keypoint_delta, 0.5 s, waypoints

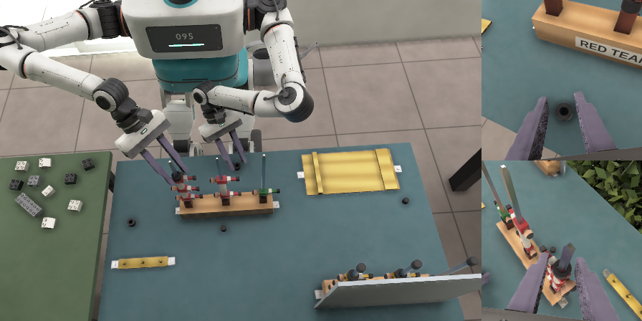R -206 874 433, 46 79 -41, -67 0 -74, 37. L -60 1099 584, 33 79 -52, -84 0 -55, 37. Base. Camera 1835, -4 88 47, 100 4 0

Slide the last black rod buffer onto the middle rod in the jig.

R484497510498499497504499504 L500517499529501521470501482 B500500500
